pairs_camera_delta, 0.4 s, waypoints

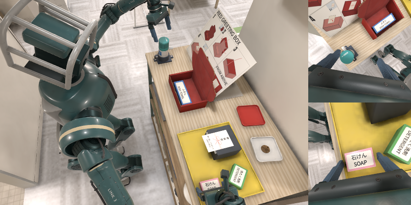R 229 344 778, -6 13 99, 98 -18 9, 99. L 44 -359 1002, 29 67 68, -58 69 -43, 110. Base. Camera 878, -2 -54 -84

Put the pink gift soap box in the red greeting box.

R: position x=+0 y=+0 z=+0 grip=-31 | L: position x=+0 y=+0 z=+0 | base forward=+0 left=+0 turn_left=+0.0
